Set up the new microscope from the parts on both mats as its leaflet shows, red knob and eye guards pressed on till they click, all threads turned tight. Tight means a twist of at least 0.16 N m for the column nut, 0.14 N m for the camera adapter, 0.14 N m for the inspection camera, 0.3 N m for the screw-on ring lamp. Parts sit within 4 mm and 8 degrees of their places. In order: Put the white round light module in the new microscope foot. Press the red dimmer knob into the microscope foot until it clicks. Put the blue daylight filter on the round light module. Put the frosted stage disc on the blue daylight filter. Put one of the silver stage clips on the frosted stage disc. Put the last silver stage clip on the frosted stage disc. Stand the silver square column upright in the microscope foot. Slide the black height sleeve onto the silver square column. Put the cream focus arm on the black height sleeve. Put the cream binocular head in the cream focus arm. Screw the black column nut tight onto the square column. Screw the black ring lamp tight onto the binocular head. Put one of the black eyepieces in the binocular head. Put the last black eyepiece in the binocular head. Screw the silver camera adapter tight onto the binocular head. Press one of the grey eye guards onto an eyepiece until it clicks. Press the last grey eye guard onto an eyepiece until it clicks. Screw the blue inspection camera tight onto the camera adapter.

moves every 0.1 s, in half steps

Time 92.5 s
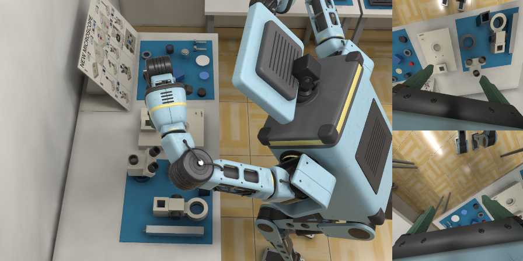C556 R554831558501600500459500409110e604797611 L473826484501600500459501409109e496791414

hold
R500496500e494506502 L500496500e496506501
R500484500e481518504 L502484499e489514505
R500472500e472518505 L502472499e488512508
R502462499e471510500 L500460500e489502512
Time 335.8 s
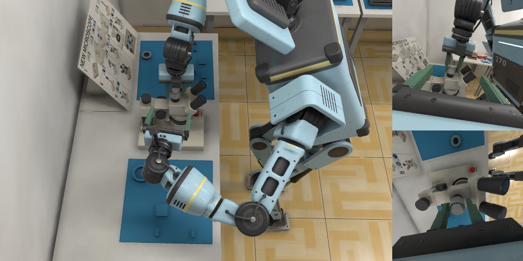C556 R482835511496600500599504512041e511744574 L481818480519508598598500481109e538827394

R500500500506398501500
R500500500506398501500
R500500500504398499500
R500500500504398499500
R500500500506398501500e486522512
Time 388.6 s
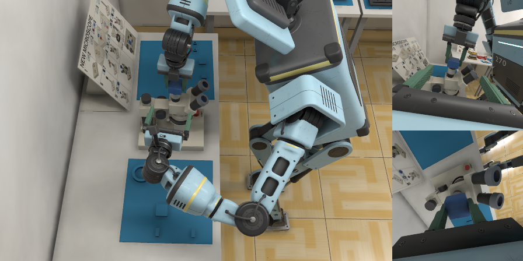C556 R482826512497600501597503477046e515740575 L481818480519508598598500481109e538827394

hold
hold
hold
hold
R500500500500500500526
hold
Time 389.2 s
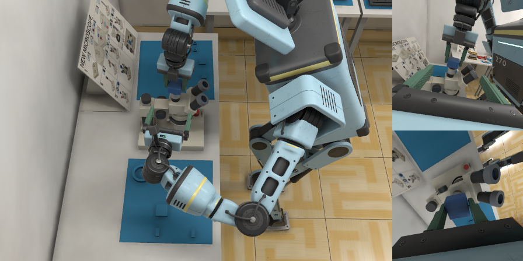C556 R482826512497600500597503476057e515739574 L481818480519508598598500481109e538827394

hold
hold
R500500500501482502500
R500500500503442501500
R500500500503412501500
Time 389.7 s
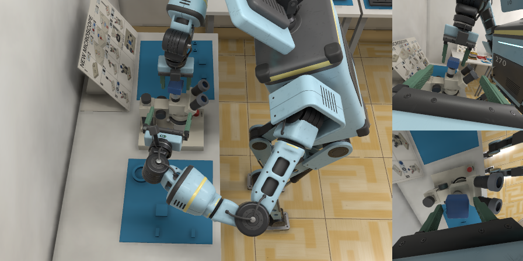C556 R482826512496600501600503505072e514741576 L481818480519508598598500481109e538827394

R500500500503400501500
R500500500504398499500
R500500500504398499500
R500500500503398501500
R500500500503398501500e485522513
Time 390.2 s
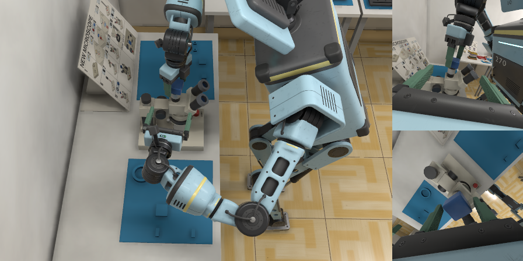C556 R482826512497600500551502586072e507749582 L481818480519508598598500481109e538827394

R500500500504398499500
R500500500504398499500
R500502500503398501500
R500500500503398501500
R500500500503398501500
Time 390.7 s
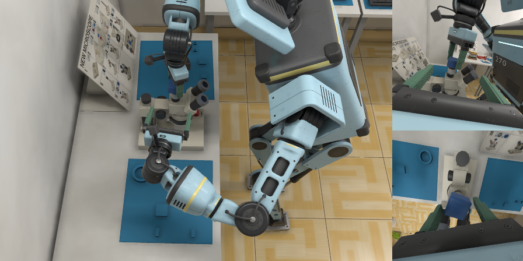C556 R482826512497600500457498590072e503756585 L481818480519508598598500481109e538827394

R500500500503400501500e491518504
R500500500504398499500
R500500500506398501500
R500502500503398501500
R500500500503398501500
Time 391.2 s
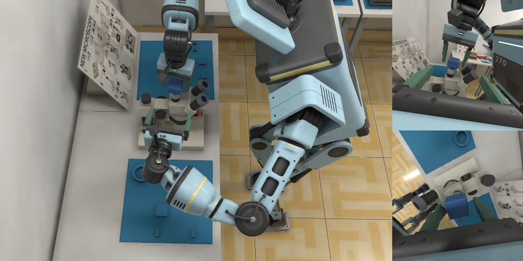C556 R482826512497600500401497515072e500762586 L481818480519508598598500481109e538827394

R500500500503398501500e493518505
R500500500504398499500
R500500500504398499500
R500500500503400501500e495514503
R500500500503400501500
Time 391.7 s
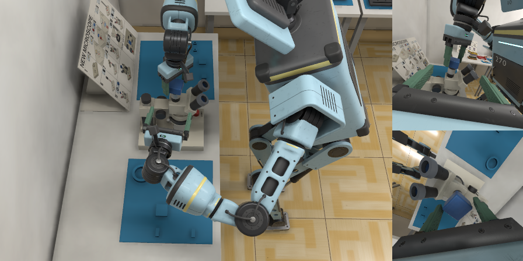C556 R482826512496600500432498426072e498767587 L481818480519508598598500481109e538827394

R502500499504398499500
R500502500503414501500
R500502500501454502500
hold
R500498500502498499500
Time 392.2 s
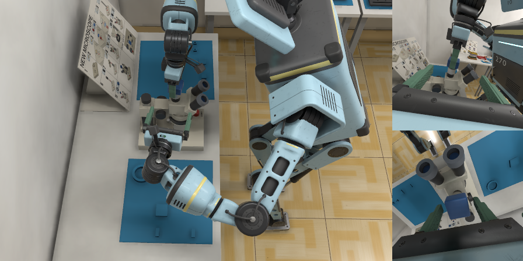C556 R482826512496600500476499403072e497771588 L481818480519508598598500481109e538827394

R500500500502500499497
hold
R500500500500500500497
R500500500498500501497
R500500500498500501497
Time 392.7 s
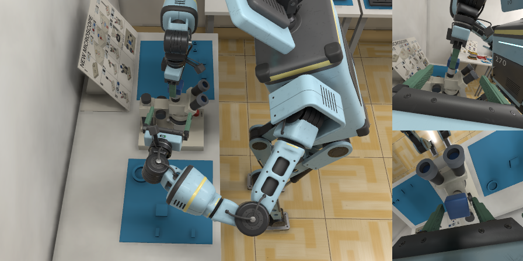C556 R482826512496600500476499403063e497771587 L481818480519508598598500481109e538827394

R500500500500500500497
R500500500500500500497
R500500500500500500497
R500500500500500500497
R500500500500500500497
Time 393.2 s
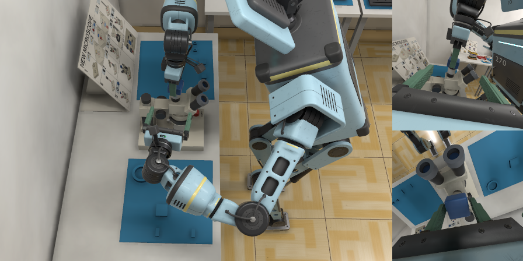C556 R482826512496600500476499403057e497771588 L481818480519508598598500481109e538827394

R500500500500500500497
R500500500500500500497
R500500500500500500497
R500500500500500500497
R500500500500500500497
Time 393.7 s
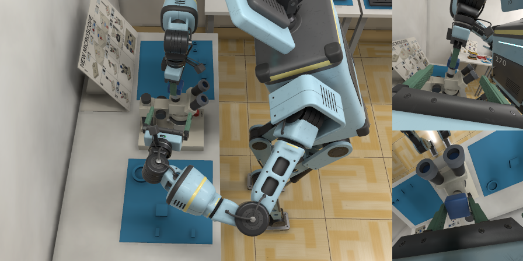C556 R482826512496600500476499403048e497771588 L481818480519508598598500481109e538827394

R500500500500500500497
R500500500500500500497
R500500500500500500497
R500500500500500500497
hold
R500500500500516500497
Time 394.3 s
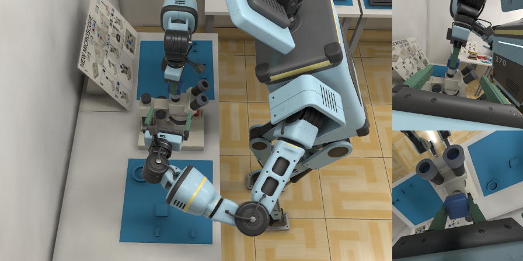C556 R482826512496600500471499404046e497770587 L481818480519508598598500481109e538827394

R500500500499556498500e504486499
R500500500497588499497
R500500500497598499500
R500500500496600501500
R500500500496600501500
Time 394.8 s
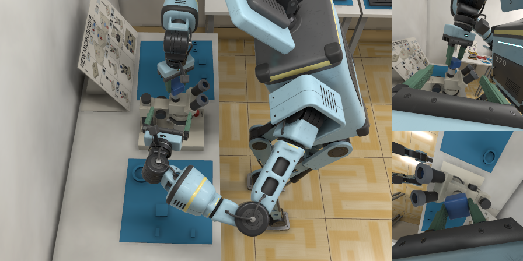C556 R482826512496600501411497455046e499767587 L481818480519508598598500481109e538827394

R500500500497600499500e508478497
R500500500497600499500
R500500500496600501500
R500500500496600501500
R500500500496600501500e511474495
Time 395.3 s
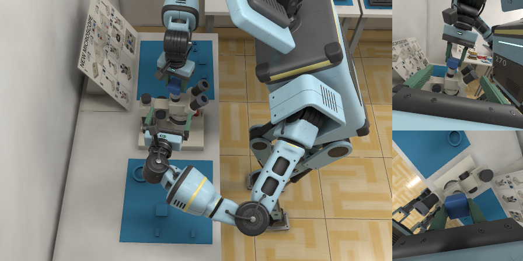C556 R482826512497600501412497547046e500762586 L481818480519508598598500481109e538827394

R500500500496600501500
R500500500496600501500
R500500500497600499500
R500500500497600499500
R500500500496600501500e516470492
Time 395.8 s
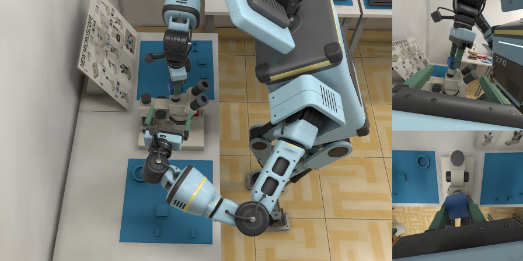C556 R482826512497600501488499599046e503755584 L481818480519508598598500481109e538827394

R500500500496600501500
R500500500497600499500
R500500500497600499500
R500500500496600501500
R500500500496600501500
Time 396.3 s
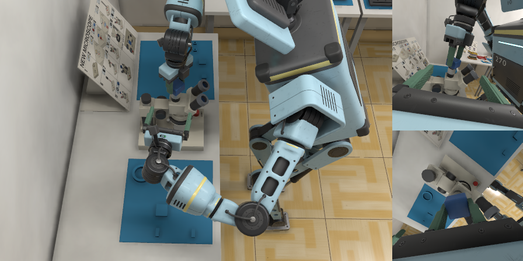C556 R482826512496600500575502566046e508748581 L481818480519508598598500481109e538827394

R500500500497600499500
R500500500497600499500e524470479
R500500500496600501500
R500500500497584499500
R498500501500544500500
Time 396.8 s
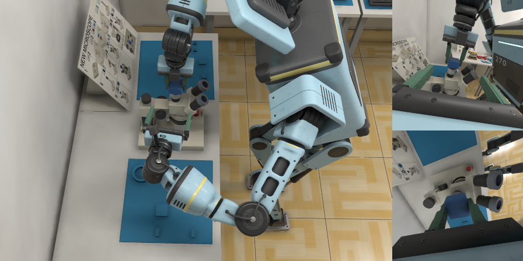C556 R482826512497600501599503487046e513741576 L481818480519508598598500481109e538827394

R498500501500512500500
hold
hold
R500500500501500502526
hold
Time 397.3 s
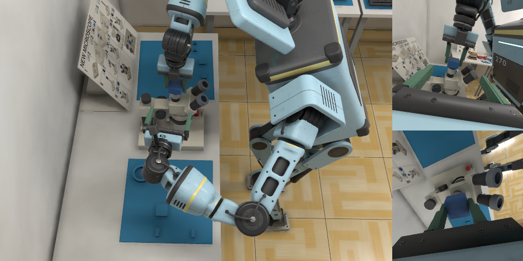C556 R482826512496600501599504485055e514740575 L481818480519508598598500481109e538827394

hold
hold
hold
hold
R500500500500484500500
R500500500502442499500
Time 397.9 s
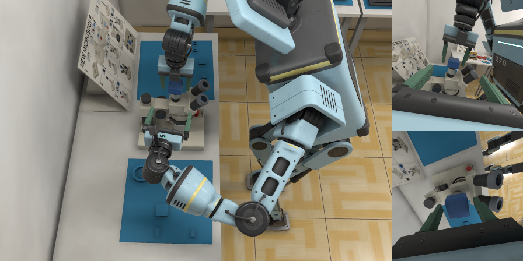C556 R482826512496600501600504497072e514741576 L481818480519508598598500481109e538827394

R500500500503410498500
R500500500503400501500
R500500500503400501500
R500500500503398501500
R500500500503398501500
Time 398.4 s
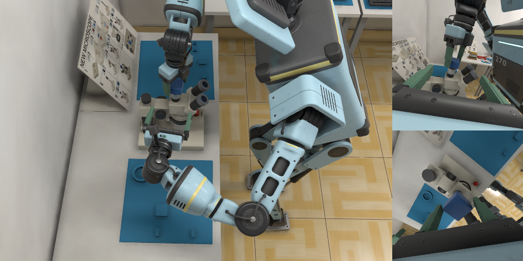C556 R482826512497600500559502580072e507748581 L481818480519508598598500481109e538827394

R500500500504398499500e486522512
R500500500504398499500
R500500500504398502500
R500500500503398501500
R500500500504400499500
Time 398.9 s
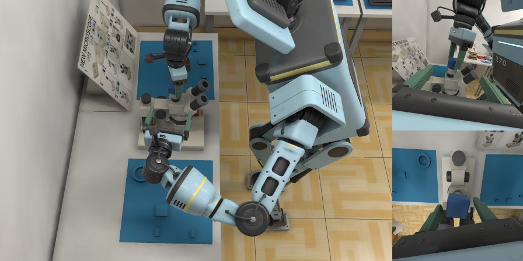C556 R482826512497600501467498594072e503756585 L481818480519508598598500481109e538827394

R500500500503400501500
R500500500503398501500e492518506
R500500500503396501500
R500500500504398499500
R500500500504398499500
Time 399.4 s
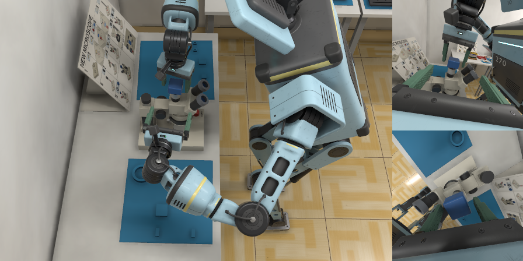C556 R482826512497600501403497525072e500762586 L481818480519508598598500481109e538827394

R500500500503398501500e493516505
R500500500503398501500
R500500500503398501500
R500502500504398499500
R500500500506398501500
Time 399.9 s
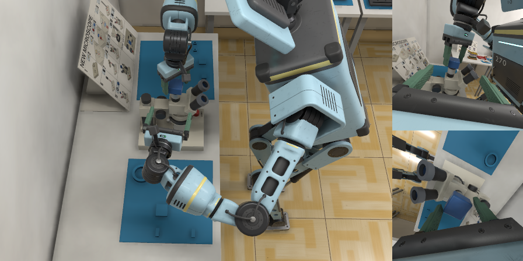C556 R482826512497600501433498426072e498769587 L481818480519508598598500481109e538827394

R502500499503398501500e496514501
R502500499503398501500
R500500500503416501500
R500500500503454501500
hold
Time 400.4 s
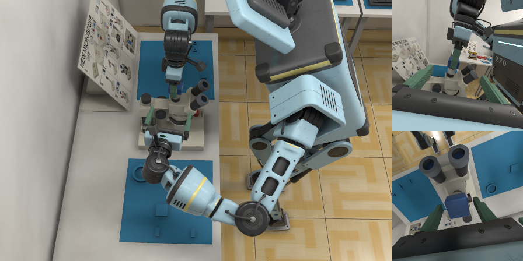C556 R482826512496600501486500401072e497771587 L481818480519508598598500481109e538827394

hold
R500500500500500500497
hold
R500500500499500498497
R500500500499500498497
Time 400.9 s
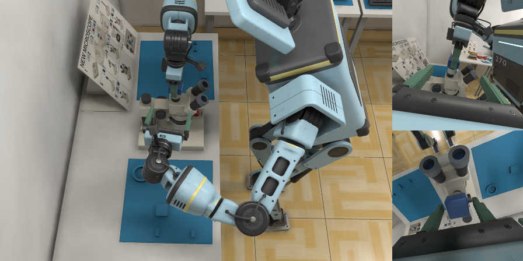C556 R482826512497600500486500401066e497771587 L481818480519508598598500481109e538827394

hold
R500500500500500500497
hold
R500500500501502502497
hold
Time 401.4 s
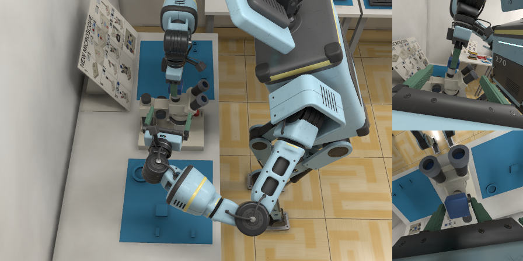C556 R482826512496600501485500401060e497771587 L481818480519508598598500481109e538827394

R500500500500500500497
hold
R500500500500500500497
hold
R500500500500500500497
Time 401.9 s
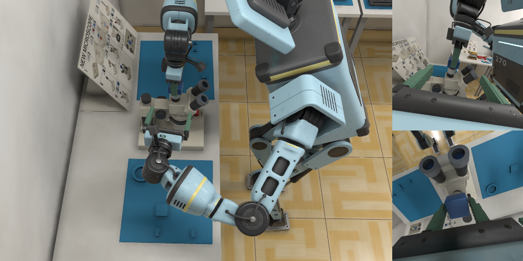C556 R482826512496600501485500401050e497771587 L481818480519508598598500481109e538827394

hold
R500502500500500500497
hold
R500500500500500500497
hold
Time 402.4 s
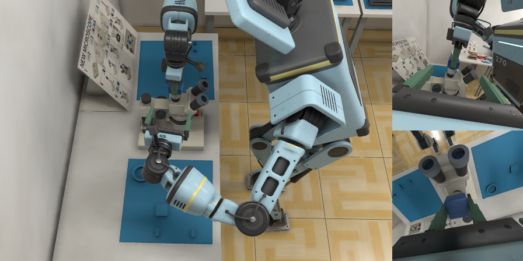C556 R482826512496600501485500401046e497771587 L481818480519508598598500481109e538827394

R500500500500500500497
hold
R500500500500500500497
R500500500500516500500
R500500500497556499497e504484499
R500500500496588501500
R500500500496600501500
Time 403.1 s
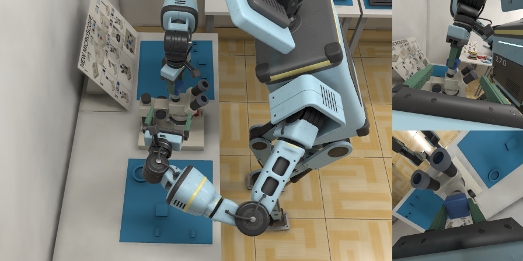C556 R482826512496600501434498425046e498768587 L481818480519508598598500481109e538827394

R500500500497602499500
R500498500496604501500
R500500500496604501500
R500500500494602499500e508478497
R500500500496602501500
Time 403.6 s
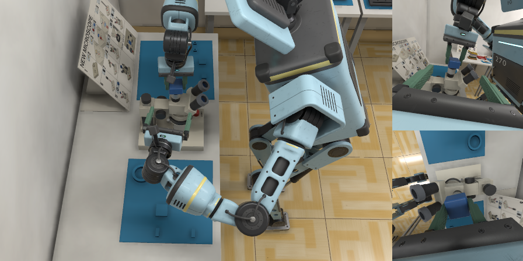C556 R482826512497600500400497504046e499764587 L481818480519508598598500481109e538827394

R500500500496602501500
R500498500496602501500
R500498500497604499500
R500500500497602499500e512474492
R500500500496602501500
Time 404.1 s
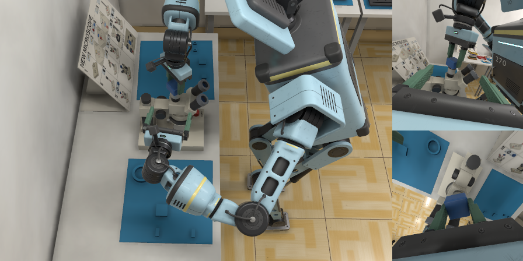C556 R482826512497600500448498585046e502759585 L481818480519508598598500481109e538827394

R500500500496602501500
R500500500497602499500
R500500500497602499500
R500500500496602501500e517470489
R500500500496602501500
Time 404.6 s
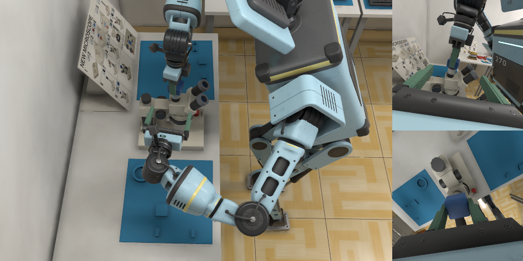C556 R482826512496600500550502586046e506750582 L481818480519508598598500481109e538827394

R500500500497604499500
R500500500497602499500
R500500500496602501500
R500500500496602501500
R500500500497602499500e526468478
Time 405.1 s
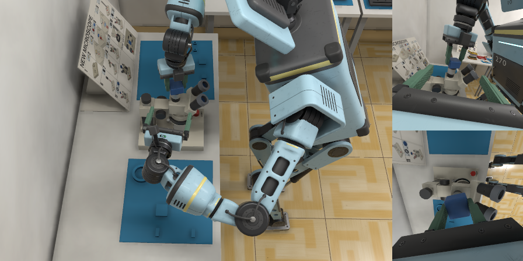C556 R482826512497600500599503516046e510744579 L481818480519508598598500481109e538827394

R498500501497586499500
R500500500498546501500
R500500500500514500500
hold
hold
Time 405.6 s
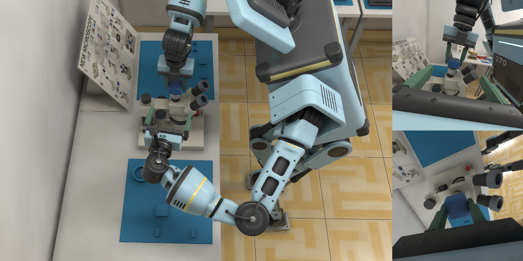C556 R482826512497600501599503487046e513741576 L481818480519508598598500481109e538827394

R498500501500504500529
hold
hold
hold
hold
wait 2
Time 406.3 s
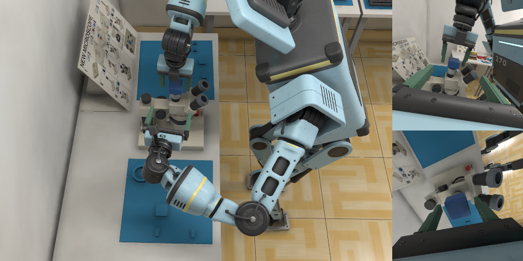C556 R482826512497600501599503485075e513741576 L481818480519508598598500481109e538827394

hold
R503482501 L497498485
R504464502 L495498467
R505452514 L492496452
R506452534 L491496444
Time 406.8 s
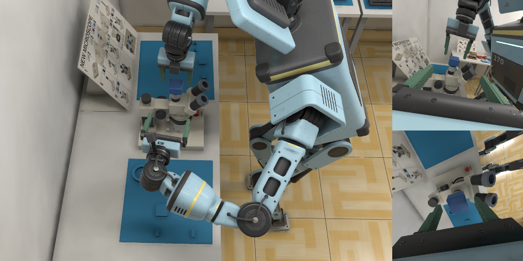C556 R483818514497600501599503485075e515738578 L479817472519508598598500481109e540826393

R508462569 L491496451
R509478595 L494496466
R508490608e510500607 L496498483
R505496603e501520611 L498500494
R502500578e498526586
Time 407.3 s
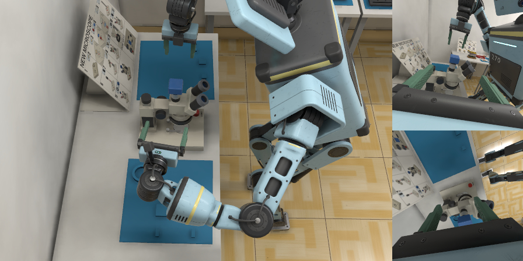C556 R485814540497600500599503485075e519736603 L478816466519508598598500481109e540824392

R499498549e502516552
R500500522
hold
hold
hold
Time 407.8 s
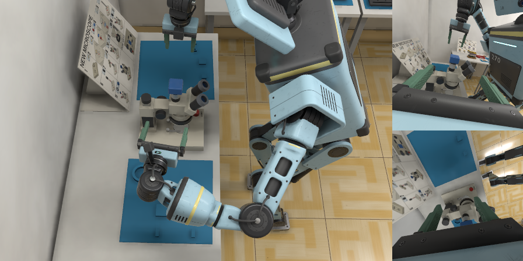C556 R486814544497600501599503485075e520738610 L478816466519508598598500481109e540824392

hold
hold
hold
hold
hold
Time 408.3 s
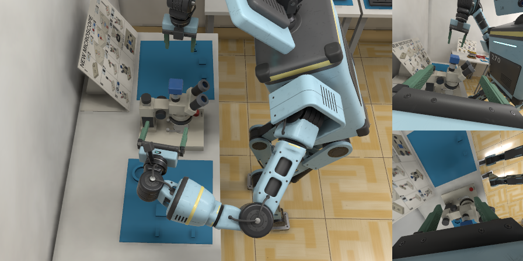C556 R486814544497600501599503485075e520738610 L478816466519508598598500481109e540824392

hold
hold
hold
hold
hold
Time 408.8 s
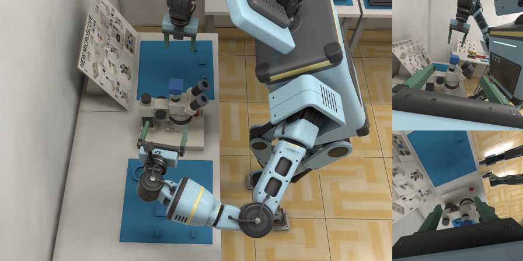C556 R486814544497600501599503485075e520738610 L478816466519508598598500481109e540824392

done
